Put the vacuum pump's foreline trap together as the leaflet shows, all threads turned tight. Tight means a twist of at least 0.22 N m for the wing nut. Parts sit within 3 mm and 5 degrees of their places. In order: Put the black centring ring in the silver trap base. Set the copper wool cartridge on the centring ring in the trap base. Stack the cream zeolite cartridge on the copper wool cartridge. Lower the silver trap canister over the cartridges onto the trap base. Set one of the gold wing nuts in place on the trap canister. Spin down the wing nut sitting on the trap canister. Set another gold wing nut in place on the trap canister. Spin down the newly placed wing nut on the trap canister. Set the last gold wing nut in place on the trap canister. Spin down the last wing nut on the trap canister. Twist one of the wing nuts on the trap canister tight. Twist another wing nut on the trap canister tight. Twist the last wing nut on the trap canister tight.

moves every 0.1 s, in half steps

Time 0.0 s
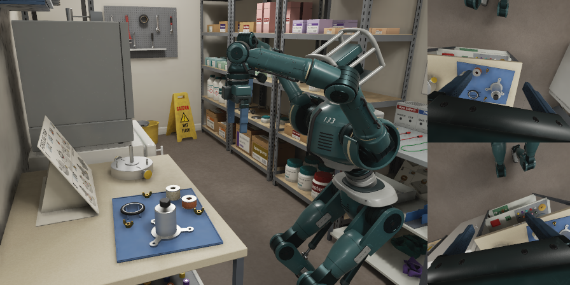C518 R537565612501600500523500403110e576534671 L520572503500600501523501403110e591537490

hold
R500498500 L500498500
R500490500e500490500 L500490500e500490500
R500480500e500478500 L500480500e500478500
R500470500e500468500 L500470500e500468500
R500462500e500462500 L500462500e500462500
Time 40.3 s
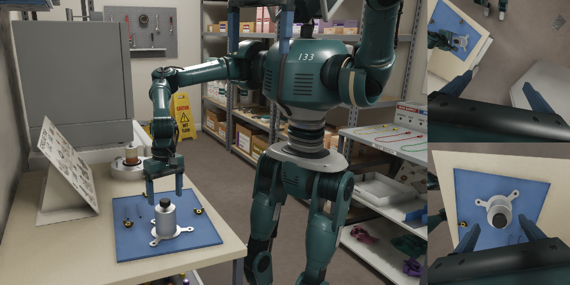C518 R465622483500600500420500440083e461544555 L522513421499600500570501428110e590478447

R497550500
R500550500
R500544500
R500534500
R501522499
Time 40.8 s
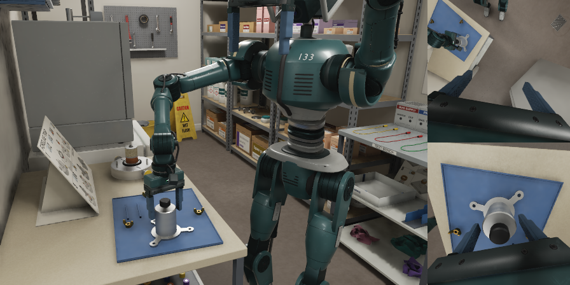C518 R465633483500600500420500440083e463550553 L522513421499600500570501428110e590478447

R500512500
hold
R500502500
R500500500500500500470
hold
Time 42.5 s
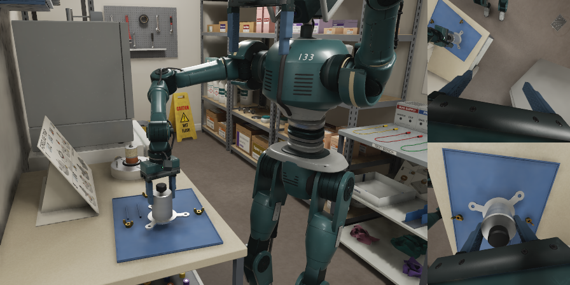C518 R460625496500600500417500444063e459546563 L522513421499600500570501428110e590478447

R451458618500512500500
R448462624500512500500e491468623
R446462625500512500500e503470623
R446462625500512500500e514472623
R448464627500512500500e524474619
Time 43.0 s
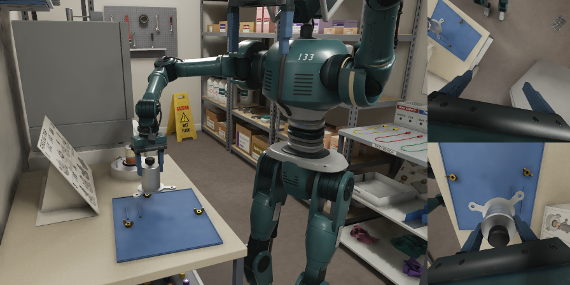C518 R447616528499600499412499453063e458538595 L522513421499600500570501428110e590478446

R448464627500512500500
R446464625500512500500
R445462624501512501500
R446464625501512501500
R446462625500512500500
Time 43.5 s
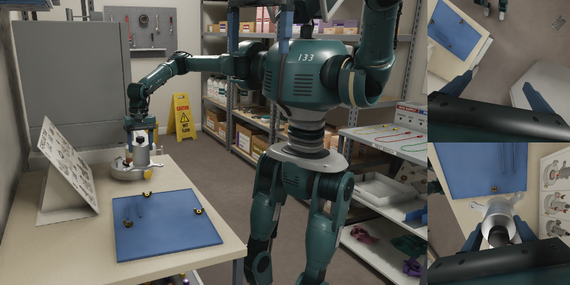C518 R434607561499600499407499463063e470534622 L522513421499600500570501428110e590478447

R445464627500514500500
R445464627501514501500
R446466625501512501500
R448466621501512501500
R452472611501510501500
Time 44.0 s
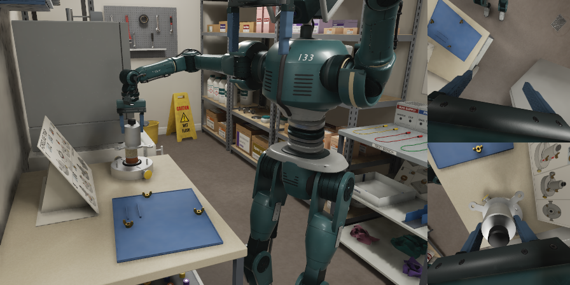C518 R421599594499600499404499473063e481533636 L522513421499600500570501428110e590478447

R459480593500508500500
R472490566500506500500
R484498538501504501500
R493504515501502501500
R499508504
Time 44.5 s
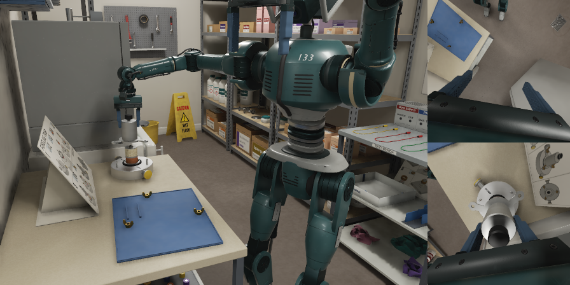C518 R416599607499600499403499477063e484533638 L522513421499600500570501428110e590478447

R501510499
R501508499
R501504499
R501500499
R501498499
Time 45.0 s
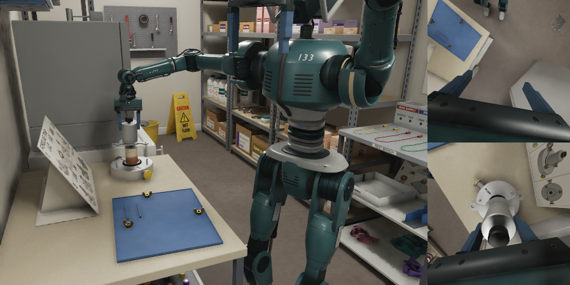C518 R416601606499600499403499477063e483533638 L522513421499600500570501428110e590478447

hold
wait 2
R500498500
R500502500
R500508500500500497500
R501514499
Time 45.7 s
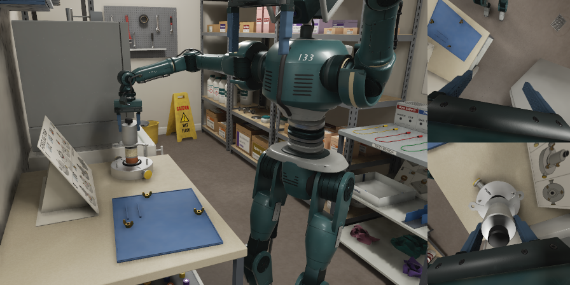C518 R416603606500600499403500477063e483533637 L522513421499600500570501428110e590478447

R501524499
R503532500501500499500
R501538501
R500542500
R501540501
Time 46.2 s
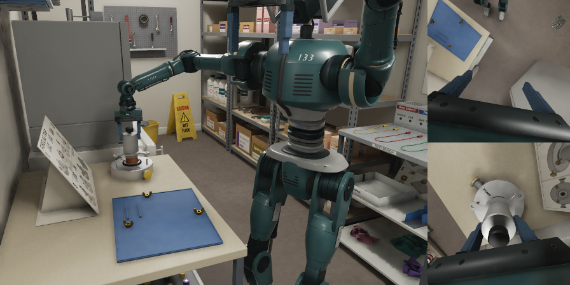C518 R416614606501600500403501477063e480534635 L522513421499600500570501428110e590478447

R501536499
R501528499
R500522500
R501518501
R500516500
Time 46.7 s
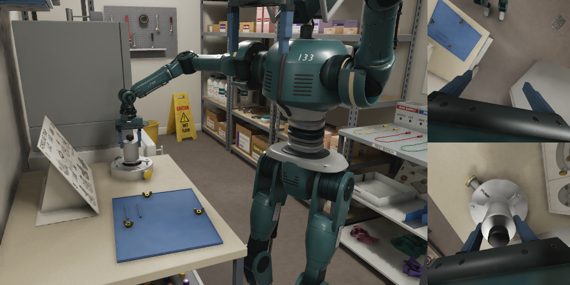C518 R416621606501600500403501477063e478535633 L522513421499600500570501428110e590478447

R503508500
R503504500
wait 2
R500496500
hold
R500500500500500500515
hold
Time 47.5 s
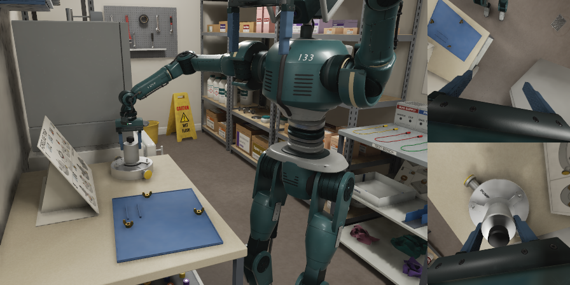C518 R416623606501600500403501477063e478535632 L522513421499600500570501428110e590478447

hold
hold
hold
hold
hold
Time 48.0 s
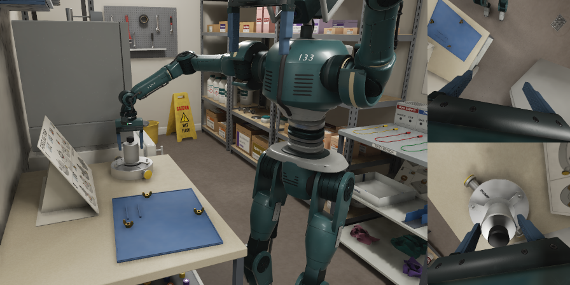C518 R416623606501600500403501477078e478535632 L522513421499600500570501428110e590478447

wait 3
R500488500
R500474500
R503454497
R507440490
R522436473
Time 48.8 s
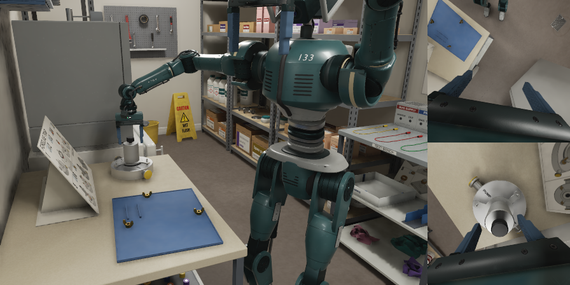C518 R417614606501600500403501477078e480534635 L522513421499600500570501428110e590478447

R536444454500500500495
R557470430
R573494409499500499495
R583518399499502499500
R589530394499502499497
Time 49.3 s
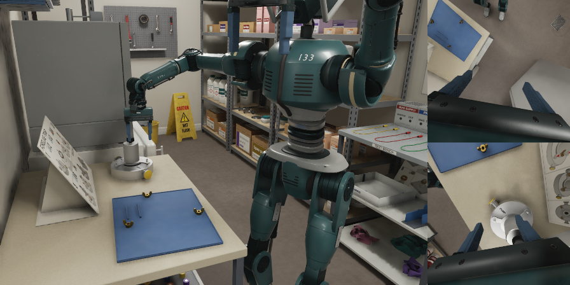C518 R431608587500600500403500477070e482533637 L522513421499600500570501428110e590478447

R590536392
R590536392499500499497
R590536392499502499500
R590536395499502499497
R590536395e446524422
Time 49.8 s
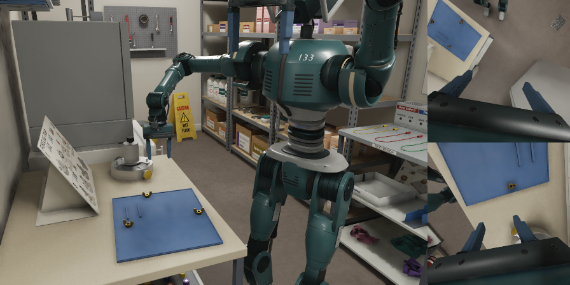C518 R454618558500600500402500478061e472537626 L522513421499600500570501428110e590478447

R588534395500502500497e445524406
R586532394500502500500
R589536396500502497497
R589536394
R586534396
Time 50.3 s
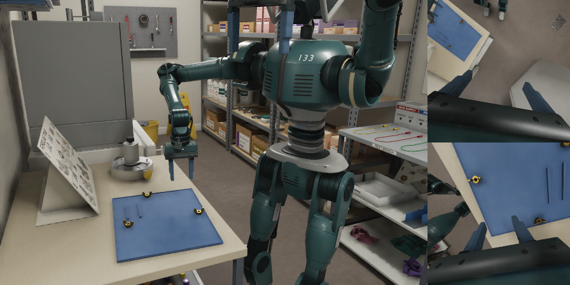C518 R476627530500600501402500480055e460546598 L522513421499600500570501428110e590478447

R579534406
R566532422499502501497e503536397
R547528443
R529526464
R513524485
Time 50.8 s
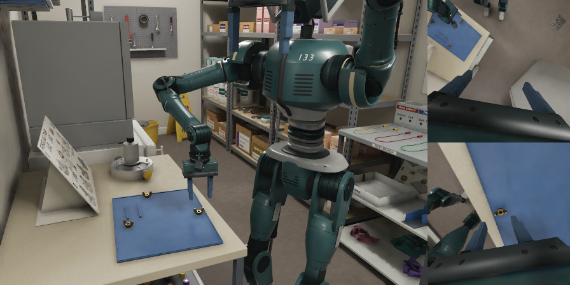C518 R491636512499600501402499481052e460555575 L522513421499600500570501428110e590478447

R503518494
R500512500
R500508500
hold
hold
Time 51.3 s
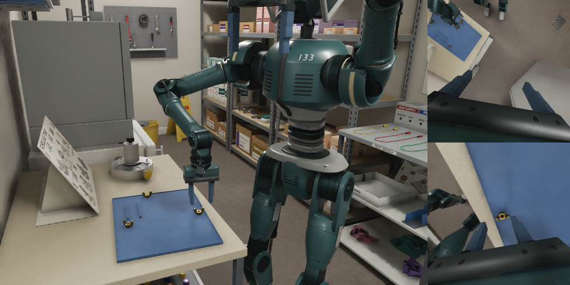C518 R491639511499600500402499481052e461557574 L522513421499600500570501428110e590478447

R500500500
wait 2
R497502500
R494504500
R492512500
R490520498500502500500
R492526497
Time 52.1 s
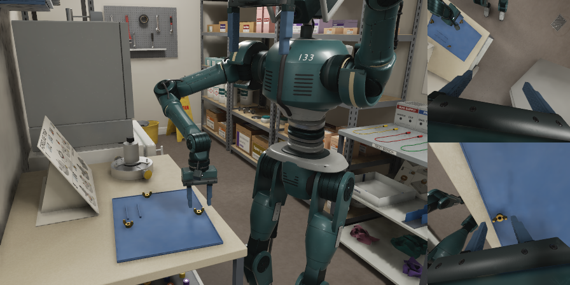C518 R489642511499600500402499481052e461558574 L522513421499600500570501428110e590478447

R494528497
R499522499
R500514500
R500506500
hold
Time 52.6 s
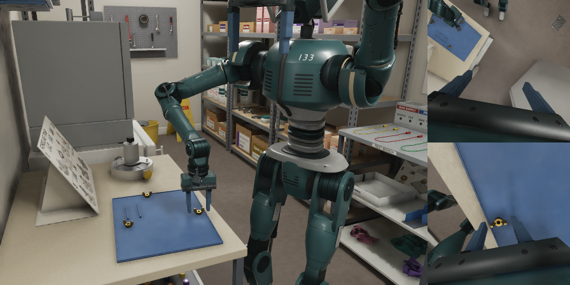C518 R489646511499600500402499481052e462560573 L522513421499600500570501428110e590478447

hold
R500500500500500500471
hold
hold
hold
hold
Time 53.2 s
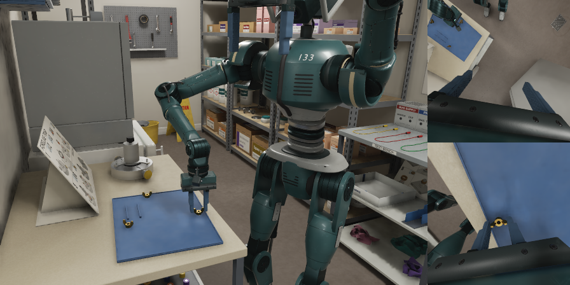C518 R489646511499600500402499481035e462560573 L522513421499600500570501428110e590478447

hold
hold
hold
R500492503
R497482508501496499500
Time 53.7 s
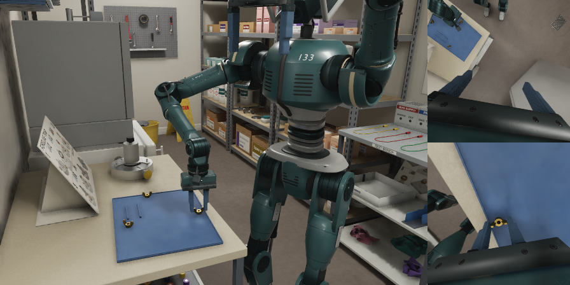C518 R489645511499600500402499481035e462560573 L522513421499600500570501428110e590478447

R484470524500490500500
R468462545500480500500
R451460573500468500500
R438462594500460500500
R429468608500454500500
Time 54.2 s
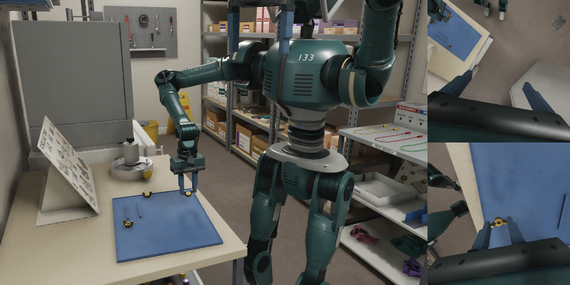C518 R478635528500600500410500457035e459551590 L522513421499600500570501428110e590478447

R427470614500450500500
R425472615500448500500
R424472616500448500500
R425472615500448500500
R422470615500448503500
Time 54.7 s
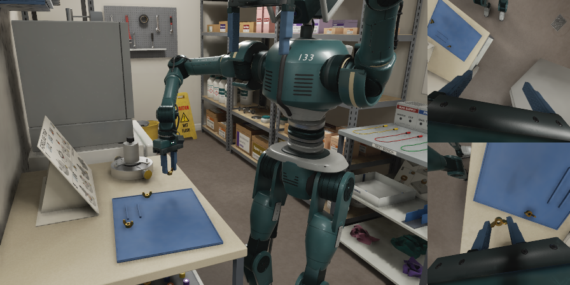C518 R459628559501600500438500421035e469539622 L522513421499600500570501428110e590478447

R422472615500448503500
R422472615501448501500
R422472618501448501500
R425472615501450501500e545488546
R434478604501454501500e535496533
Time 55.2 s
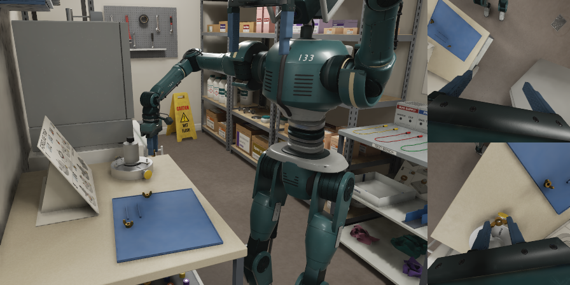C518 R441620589501600500478500402035e484533638 L522513421499600500570501428110e590478447

R442484587500460500500e522498520
R460492562500472500500e508498509
R476502538501482501500e501500504
R488510517e496502499
R494514506e493502493
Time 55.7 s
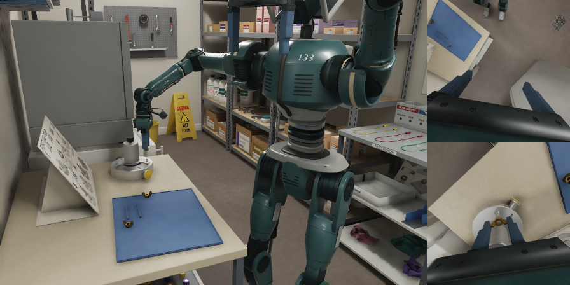C518 R433620601501600500496500400035e487533641 L522513421499600500570501428110e590478447

R499514499e493502496
R500512500
R501508501
R501504501
hold
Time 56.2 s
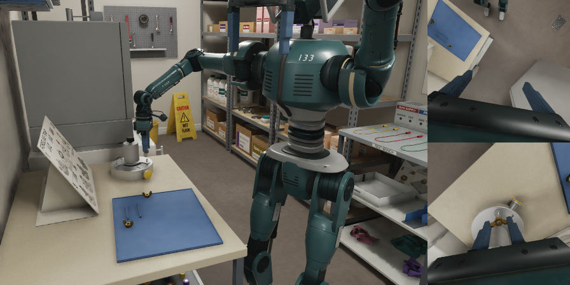C518 R433622601501600500496500400035e486533640 L522513421499600500570501428110e590478447

hold
R500508500499500499500
R499516501496500499500
R499524501493500499500
R500526500494500500500
R501526501
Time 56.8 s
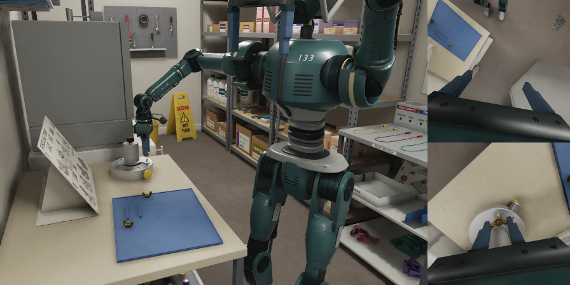C518 R433626601502600496496496400035e485533639 L522513421499600500570501428110e590478447

R501522501
R500518500
R500518500499502499500
R500516500499514499500
R500510500500528500500
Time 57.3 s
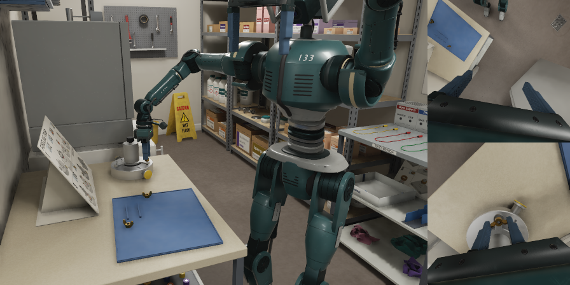C518 R433631601502600495492495400035e483534638 L522513421499600500570501428110e590478447

R500504500500548500500
R501504499500562500500
R501504499500558500500
R501504499499544499500
R501504499499524499500
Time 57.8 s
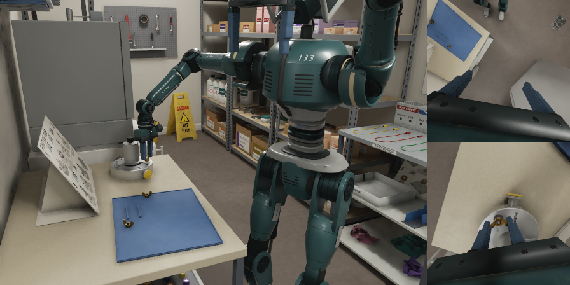C518 R433631601499600495451495413035e484533638 L522513421499600500570501428110e590478447

hold
hold
R501504499500500500510
R501504499500500500508
R500502500
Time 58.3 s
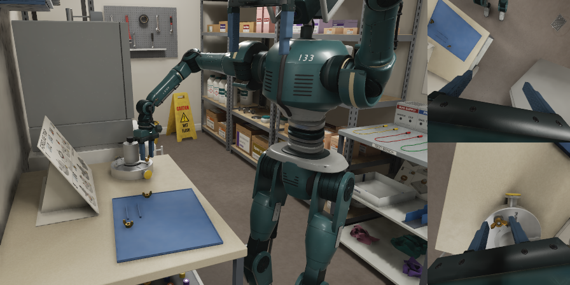C518 R433632601499600495447495415043e484533638 L522513421499600500570501428110e590478447

hold
hold
R509498494506500506500
R519496487508500511500
R526494483510500516500
R523496486510500516500
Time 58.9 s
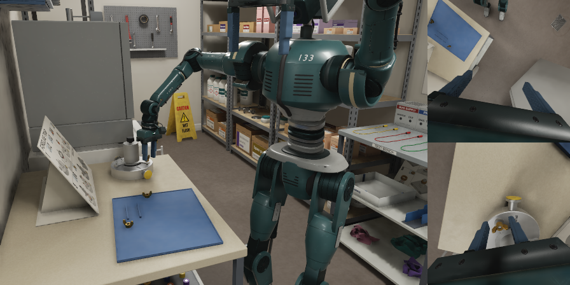C518 R436631599492600500448496415043e485532639 L522513421499600500570501428110e590478447

R514498492
R504500496503500503500
hold
R500500500500500500460
R500500500500500500460
